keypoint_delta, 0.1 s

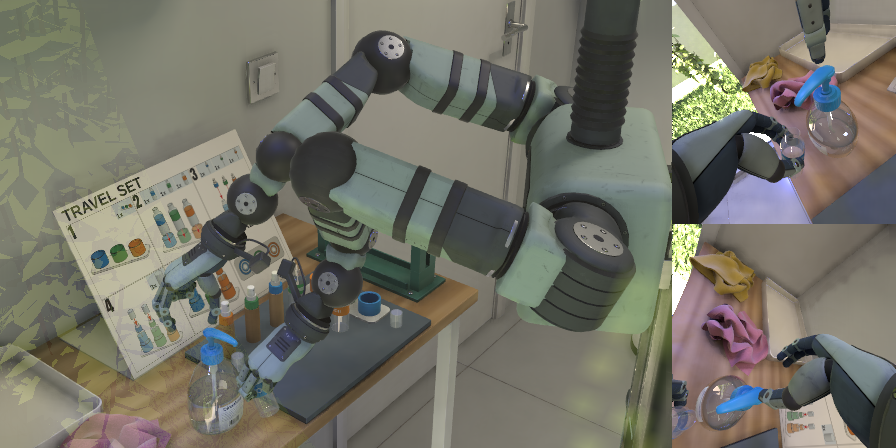R -208 759 1111, 0 100 -1, -98 0 -20, 45, tips 13 11 105, 20 68 105, 5 68 105, -9 34 55. L -112 849 1083, -23 91 34, 66 -11 75, 25, tips 13 -21 104, 20 -59 105, 5 -59 104, -8 -36 47. Base. Camera 953, 0 48 88, 100 0 0

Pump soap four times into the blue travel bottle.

R497507501t500499500i500499500m500500500r500500500 L485497508496503485516500508t501490498i499506499m500504499r500500500 B500500500
